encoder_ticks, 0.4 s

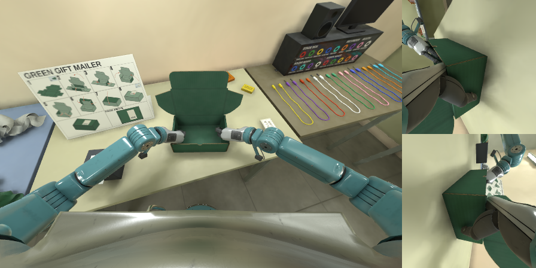R joints 30 44 -54 108 42 -26 -53, 484 -113 39, 71 8 -70, -1 99 10, 11, tips 15 37 124, 21 64 125, 4 64 125. L joints 25 34 -46 112 27 -51 -60, 482 121 30, 73 14 -67, 3 97 24, 3, tips 14 -36 124, 16 -55 125, 5 -53 123. Torso joints 323. Base. Head 0 57. Camera 130 0 565, 54 0 -84, 0 -100 0
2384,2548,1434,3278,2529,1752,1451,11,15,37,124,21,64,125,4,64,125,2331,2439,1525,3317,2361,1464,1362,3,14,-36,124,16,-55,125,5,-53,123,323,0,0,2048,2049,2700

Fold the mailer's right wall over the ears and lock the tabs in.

2387,2545,1431,3275,2532,1752,1449,14,15,33,124,21,62,125,4,62,125,2327,2430,1522,3301,2343,1466,1365,0,18,-64,111,20,-36,117,5,-50,121,323,0,0,2048,2048,2699
